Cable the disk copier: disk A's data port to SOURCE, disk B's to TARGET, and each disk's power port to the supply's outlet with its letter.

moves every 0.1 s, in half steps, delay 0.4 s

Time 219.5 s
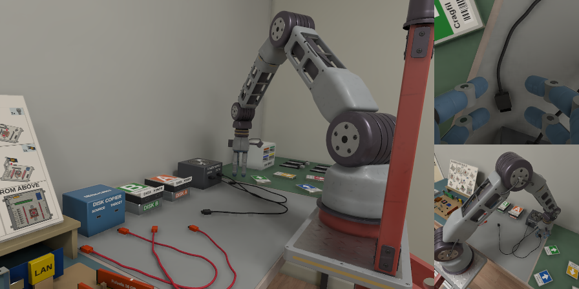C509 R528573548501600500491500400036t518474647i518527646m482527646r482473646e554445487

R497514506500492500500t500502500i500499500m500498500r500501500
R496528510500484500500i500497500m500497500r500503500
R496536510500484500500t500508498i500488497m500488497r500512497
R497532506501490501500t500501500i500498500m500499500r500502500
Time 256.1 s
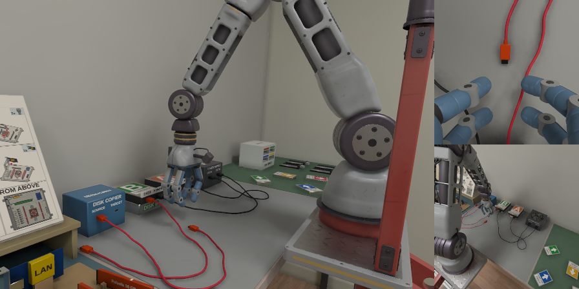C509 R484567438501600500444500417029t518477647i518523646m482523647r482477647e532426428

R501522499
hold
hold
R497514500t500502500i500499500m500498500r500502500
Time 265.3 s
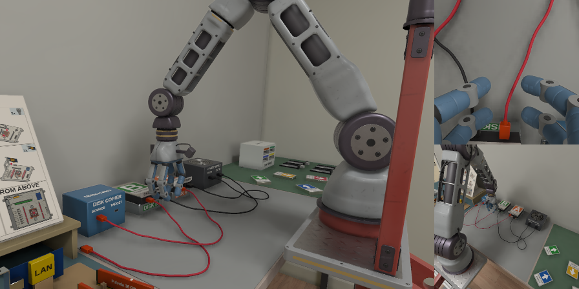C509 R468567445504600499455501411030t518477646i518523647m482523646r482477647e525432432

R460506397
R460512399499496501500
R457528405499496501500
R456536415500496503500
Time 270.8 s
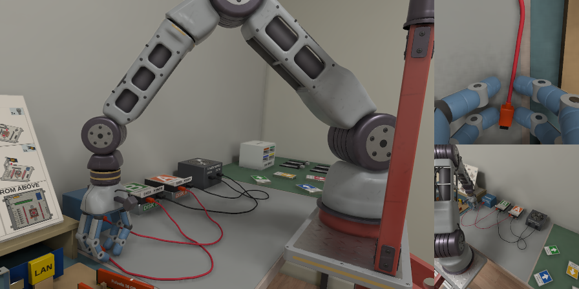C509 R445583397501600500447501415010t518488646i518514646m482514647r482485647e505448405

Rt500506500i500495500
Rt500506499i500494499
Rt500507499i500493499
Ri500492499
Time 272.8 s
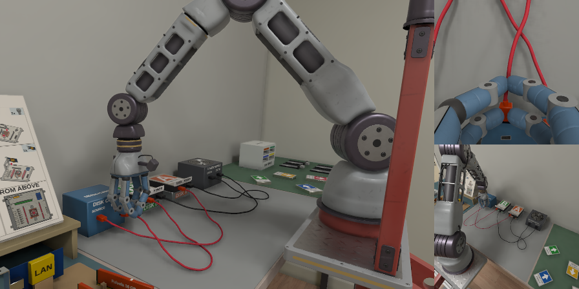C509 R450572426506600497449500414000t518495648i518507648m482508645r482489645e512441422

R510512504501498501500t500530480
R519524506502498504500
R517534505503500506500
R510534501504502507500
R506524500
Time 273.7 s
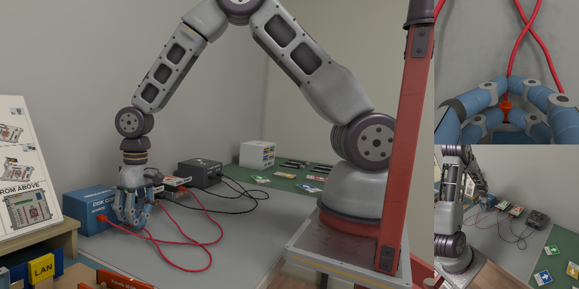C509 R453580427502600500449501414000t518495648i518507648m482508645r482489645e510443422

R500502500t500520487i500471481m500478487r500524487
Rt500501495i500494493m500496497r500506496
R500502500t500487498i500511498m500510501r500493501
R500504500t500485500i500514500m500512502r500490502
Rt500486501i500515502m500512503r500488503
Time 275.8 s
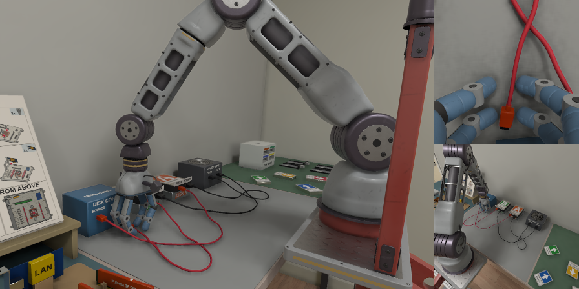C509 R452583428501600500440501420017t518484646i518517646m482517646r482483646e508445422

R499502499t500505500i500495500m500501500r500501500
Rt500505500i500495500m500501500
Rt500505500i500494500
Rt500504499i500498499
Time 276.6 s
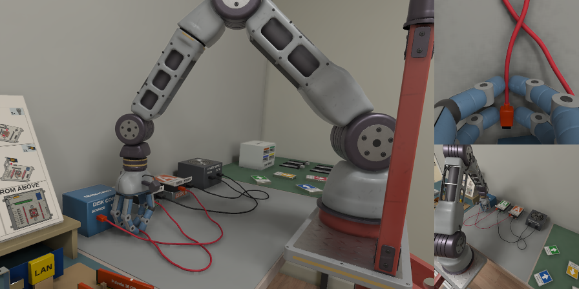C509 R452583428501600500439501421002t518492648i518510648m482515647r482485647e508445422

R500498500500498500500i500461474r500536478
R500478500497492497500
R499458499497486494500
R491452495497484494500
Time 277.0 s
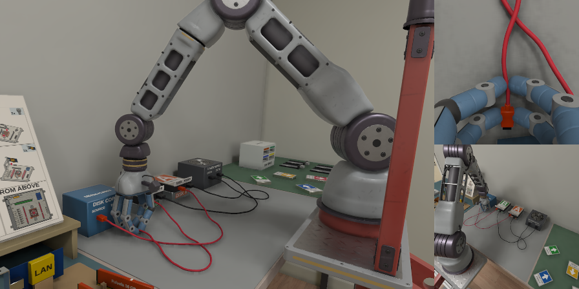C509 R452583428501600500439501421000t518494646i518509647m482513646r482488646e508445422

R485460489497486494500
R488476492497492497500
R497492497499496499500
R500500500
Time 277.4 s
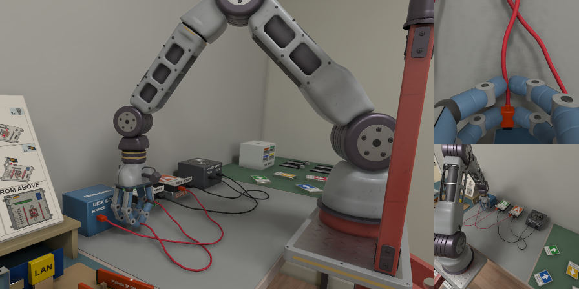C509 R452577427503600499445501417000t518494646i518509647m482513646r482488646e510443423

hold
hold
R499502501505498510500
R499504504509496520500
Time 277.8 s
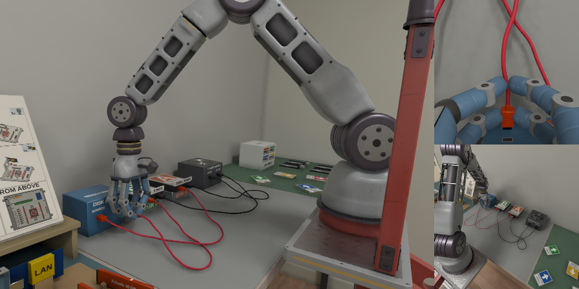C509 R450573426506600497450500414000t518494646i518509647m482513646r482488646e511442422

R499502504511494521500
R497502503508496515500
R494500503504498507500
R490502505
R490502505
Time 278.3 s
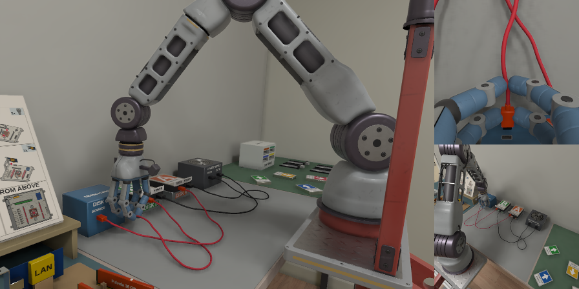C509 R450573427499600501451500413000t518494646i518509647m482513646r482488646e513440421

R490502505
R489500506
R486498509
R482498511500502503500
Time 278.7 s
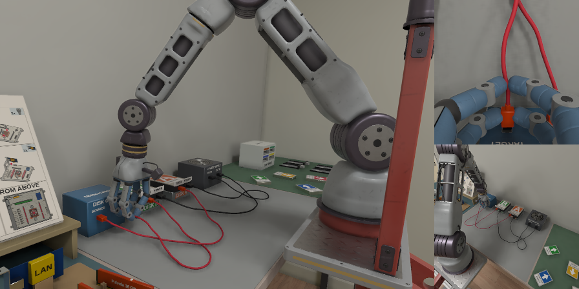C509 R448574428492600504453500412000t518494646i518509647m482513646r482488646e514439420

R480498509
R485498508
hold
hold
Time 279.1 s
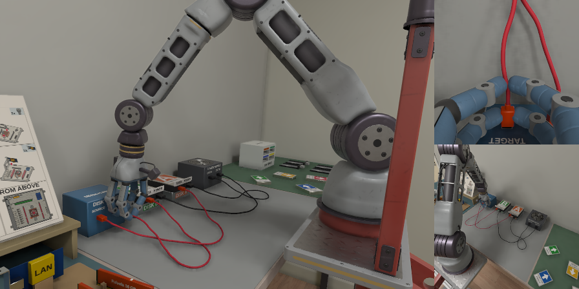C509 R447574429493600504453500412000t518494646i518509647m482513646r482488646e513440421

R493498502
R499498499
R501498499
R504498498
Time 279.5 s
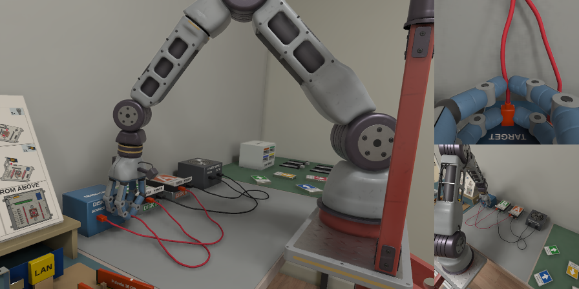C509 R446574429492600504452500412000t519494646i518509647m482513646r482489646e512441421

hold
hold
R501500499t500526484i500462475r500535479
Rt500516490i500473484m500474486r500525487
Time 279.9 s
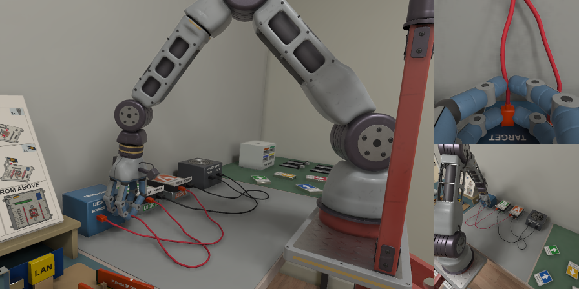C509 R446574429491600504452500412000t518494646i518509647m482513646r482489646e512440421

Rt500496498i500497496m500496497r500503497
R500498500t500482500i500515499m500512500r500487500
Rt500480500i500520500m500515500r500485500
R500498500t500484501i500520501m500515501r500484501
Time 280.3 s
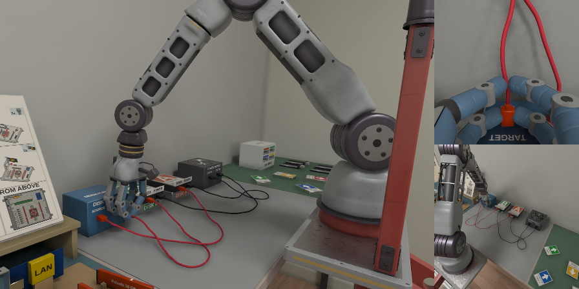C509 R446574429491600504452500412000t518494647i518509647m482513646r482488646e513440421

R506488497t500494501i500509501m500507501r500493501
R511472494t500499500i500502500m500501500
R524448486t500501500i500499500m500499500r500501500
R537432478
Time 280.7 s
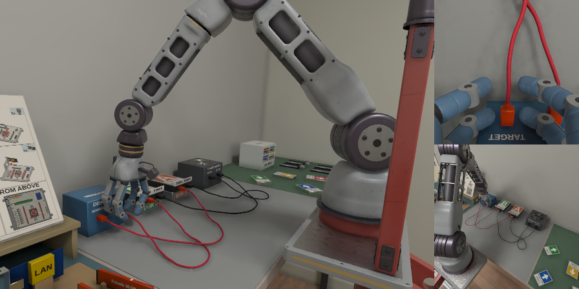C509 R446574429491600504452500412031t518475646i518523646m482524646r482476646e513440421

R549422471r500501500
R553426470
R553428470
R550434470
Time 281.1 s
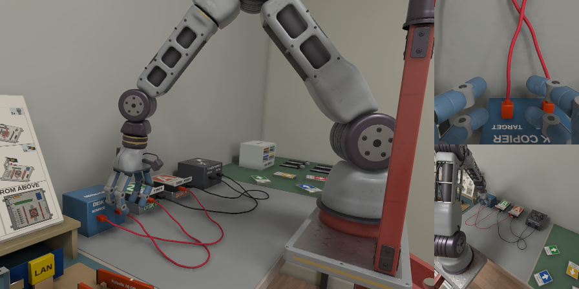C509 R450566427491600505452500412039t518473646i518528646m482527647r482472646e517436420

R540450477
R525468485
R511486494
hold
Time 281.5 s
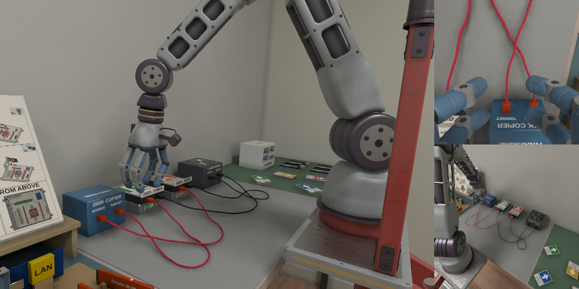C509 R461550420491599505452500412038t518473646i518528646m482527647r482473646e533425416

R500500500
hold
hold
hold
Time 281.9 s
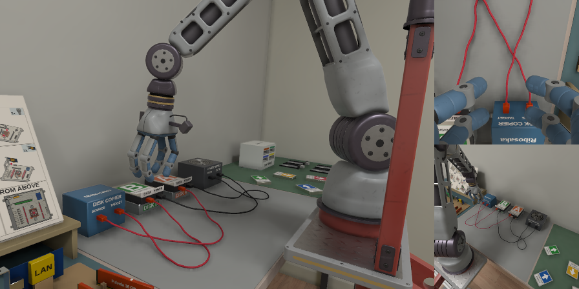C509 R465544417491599505452500412038t518473646i518528646m482527647r482473646e542420415

hold
hold
hold
hold
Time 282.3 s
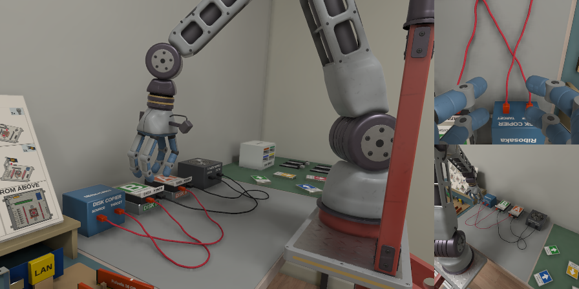C509 R465544417491600505452500412038t518473646i518528646m482527647r482473646e542420415

hold
hold
hold
hold
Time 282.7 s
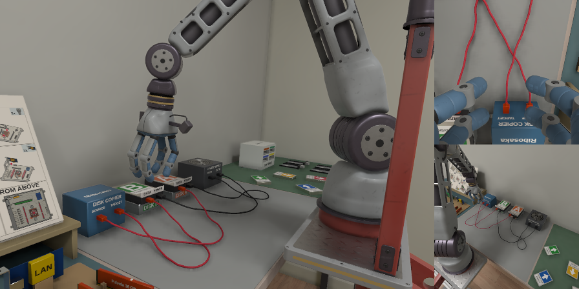C509 R465544417491600505452500412038t518473646i518528646m482527647r482473646e542420415

done
